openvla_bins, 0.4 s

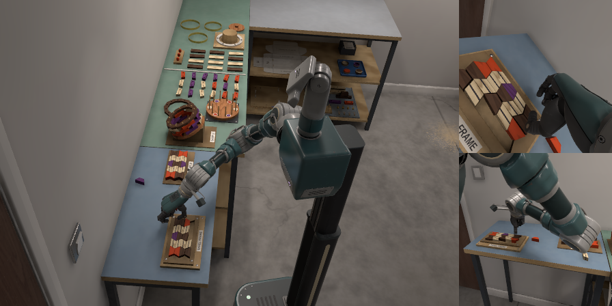R -219 263 1758, -5 74 67, -94 20 -29, 19, tips 17 23 107, 17 71 107, 6 43 73, -10 40 64, -22 39 58. Base. Camera 1433, 5 -74 -67

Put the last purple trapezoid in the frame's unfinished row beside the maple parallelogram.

88 85 171 141 84 97 51 128 128 128 128 128 128 128 128 128 128 128 130 129 128 128 128 128 128
